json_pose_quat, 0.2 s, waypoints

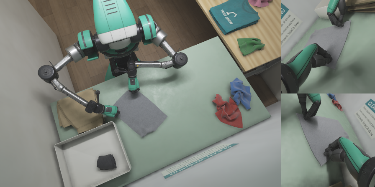R 515 -167 17, 1 7 -100, 36 93 7, 0, tips 15 61 115, 23 46 123, 4 50 123, -13 49 122, -28 51 110. L 400 -8 18, 6 -2 -100, -98 19 -6, 0, tips 16 -49 124, 23 -53 126, 7 -47 125, -13 -47 122, -28 -49 110. Base. Camera 791 -33 1206, -28 6 -96, 29 96 -2
{"right": {"position": [0.515, -0.167, 0.017], "rotation": [0.000, -0.184, -0.982, -0.033], "gripper": 0.000, "thumb": [0.015, 0.061, 0.115], "index": [0.023, 0.046, 0.123], "middle": [0.004, 0.050, 0.123], "ring": [-0.013, 0.049, 0.122], "little": [-0.028, 0.051, 0.110]}, "left": {"position": [0.400, -0.008, 0.018], "rotation": [0.015, -0.636, 0.771, -0.026], "gripper": 0.000, "thumb": [0.016, -0.049, 0.124], "index": [0.023, -0.053, 0.126], "middle": [0.007, -0.047, 0.125], "ring": [-0.013, -0.047, 0.122], "little": [-0.028, -0.049, 0.110]}, "base": [0.000, 0.000, 0.000]}

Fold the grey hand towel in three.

{"right": {"position": [0.516, -0.167, 0.023], "thumb": [0.017, 0.059, 0.116], "index": [0.020, 0.043, 0.120], "middle": [0.004, 0.050, 0.122], "ring": [-0.013, 0.053, 0.122], "little": [-0.028, 0.054, 0.110]}, "left": {"position": [0.400, -0.009, 0.023], "thumb": [0.018, -0.068, 0.115], "index": [0.020, -0.040, 0.120], "middle": [0.005, -0.044, 0.122], "ring": [-0.013, -0.051, 0.122], "little": [-0.028, -0.053, 0.110]}}
